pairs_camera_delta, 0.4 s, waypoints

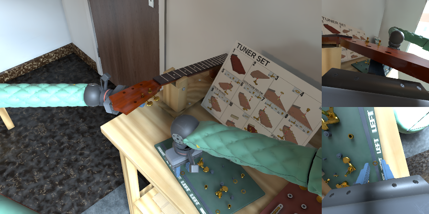R 73 212 1011, 1 71 71, -87 35 -34, 34. L -71 -13 1063, 90 16 -41, -41 65 -64, 0. Base. Camera 1719, -1 -70 -71

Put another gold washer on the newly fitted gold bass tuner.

R: position x=+1 y=+3 z=+2 rotation rx=+0.0 ry=-0.2 rz=-0.1 grip=-11 | L: position x=+1 y=-1 z=-3 rotation rx=-0.1 ry=+0.2 rz=-0.7 | base forward=+0 left=+0 turn_left=+0.0
